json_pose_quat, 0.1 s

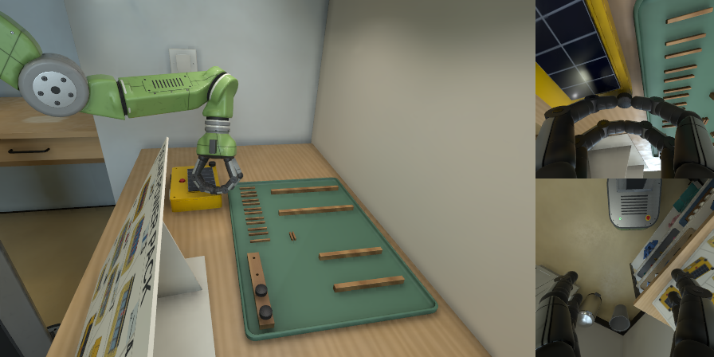R 378 -91 1058, 0 0 -100, 0 100 0, 126, tips 18 -74 147, 18 74 147, -18 74 147, -18 -74 147. L 251 542 851, 21 -24 -95, 78 63 1, 15, tips 18 15 130, 18 -16 130, -18 -5 130, -18 6 130. Base. Camera 743 175 1237, -58 65 -49, 73 68 5
{"right": {"position": [0.378, -0.091, 1.058], "rotation": [0.001, 0.000, -1.000, 0.000], "gripper": 0.126, "thumb": [0.018, -0.074, 0.147], "index": [0.018, 0.074, 0.147], "middle": [-0.018, 0.074, 0.147], "ring": [-0.018, -0.074, 0.147]}, "left": {"position": [0.251, 0.542, 0.851], "rotation": [0.148, 0.425, 0.891, -0.066], "gripper": 0.015, "thumb": [0.018, 0.015, 0.130], "index": [0.018, -0.016, 0.130], "middle": [-0.018, -0.005, 0.130], "ring": [-0.018, 0.006, 0.130]}, "base": [0.000, 0.000, 0.000]}

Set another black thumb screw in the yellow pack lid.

{"right": {"rotation": [0.001, 0.000, -1.000, 0.001]}, "left": {"position": [0.242, 0.538, 0.850], "rotation": [0.127, 0.631, 0.759, -0.102], "gripper": 0.000, "thumb": [0.018, 0.008, 0.127], "index": [0.018, -0.005, 0.124], "middle": [-0.018, 0.005, 0.123], "ring": [-0.018, -0.005, 0.124]}}
